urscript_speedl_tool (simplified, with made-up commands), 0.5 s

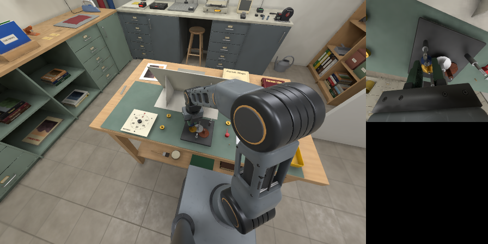R 47 549 380, 0 100 0, 97 0 24, 23. Camera 630, 0 83 56, 100 0 0

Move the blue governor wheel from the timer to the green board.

speedl(in_tool([0.000, -0.002, 0.025, 0.00, 0.00, 0.00]), a=5)
rq_move(191)
